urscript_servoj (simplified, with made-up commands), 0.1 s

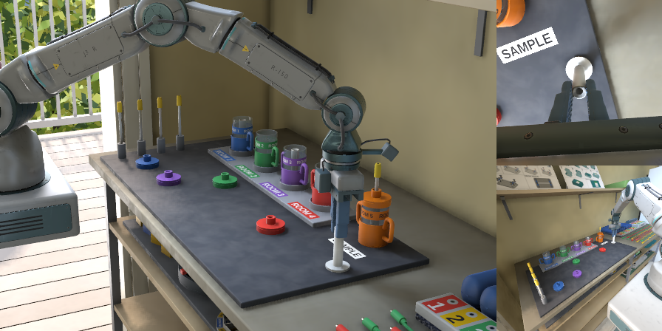R joints 36 57 -3 64 3 59 -26, 581 -406 92, 0 -1 -100, -23 -97 1, 16. Torso joints 539. Base. Camera -119 -1502 656, 40 86 -33, 91 -42 0
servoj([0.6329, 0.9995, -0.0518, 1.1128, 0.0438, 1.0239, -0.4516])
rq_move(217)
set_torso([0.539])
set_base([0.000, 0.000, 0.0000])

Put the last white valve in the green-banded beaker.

servoj([0.6301, 0.9915, -0.0531, 1.1124, 0.0426, 1.0325, -0.4485])
rq_move(233)
set_base([0.000, 0.000, 0.0001])
